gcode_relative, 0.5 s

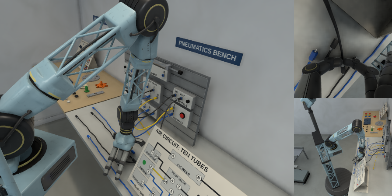R 418 -182 9, -14 1 -99, -99 5 14, 0, tips 0 -12 159, 30 125 157, 0 9 162, -30 125 157. Base. Camera -202 -471 769, 84 25 -49, 31 -95 5

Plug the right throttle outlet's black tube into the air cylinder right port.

G91 G1 X11.5 Y0.7 Z24.9
M100 (thumb) 0.0 15.9 -11.8
M100 (index) 0.0 -8.1 6.9
M100 (middle) 0.0 -24.1 -20.8
M100 (ring) 0.0 -8.4 6.7
